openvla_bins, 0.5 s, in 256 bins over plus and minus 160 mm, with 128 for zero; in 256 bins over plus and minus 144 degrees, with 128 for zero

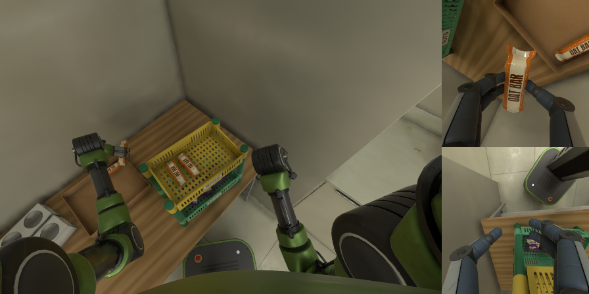R 176 103 755, 0 51 86, -67 64 -38, 44, tips 0 -31 146, 12 30 146, -12 30 147. L -441 28 898, 29 14 95, -96 3 29, 25, tips 0 22 145, 12 -20 146, -12 -20 147. Base. Camera 971, 0 -51 -86

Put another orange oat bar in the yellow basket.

128 128 128 128 128 128 89 128 128 128 128 128 128 128 128 128 186 74 85 138 128 91 20 128 128 128 128 128 128 128 128 128 128 128 128
